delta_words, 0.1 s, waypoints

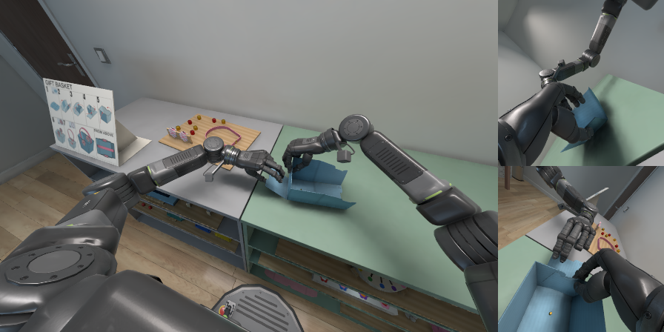R 136 425 388, -19 98 -1, -91 -17 38, 0, tips 15 35 123, 24 46 124, 8 49 123, -10 43 56, -22 42 51. L 72 435 350, 71 69 -15, -61 71 37, 51, tips 15 -12 125, 24 -78 125, 7 -78 125, -10 -41 65, -21 -39 60. Base. Head 22 44. Camera 510, -1 73 69, 100 2 0

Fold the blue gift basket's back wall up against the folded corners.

R right 1 down 1 away 1 tipaway 0t502522491i495487493m497491495r500500500l500500500 L right 11 up 15 near 14 tipaway 2 cw 1 tipright 5 close 1t501498500i500500500m500500500r500499500l501501498 B500500500 E498500
